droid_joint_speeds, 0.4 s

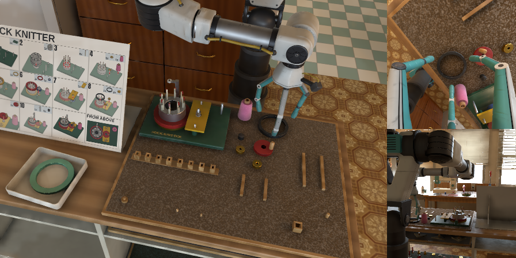R joints 77 13 -90 99 -105 89 -34, 391 99 852, 0 0 -100, 50 -87 0, 104, tips 0 -58 200, 51 29 200, -50 29 200. Torso joints 370. Base. Camera 1184 8 1583, -68 -13 -72, -23 97 4

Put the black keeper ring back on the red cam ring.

[0.00, 0.00, 0.00, 0.00, 0.00, 0.00, 0.00, 0.40, 0.000, 0.000, 0.000, 0.000, 0.000, 0.000, 0.000, 0.000, 0.000, 0.000, 0.000, 0.000, 0.000]
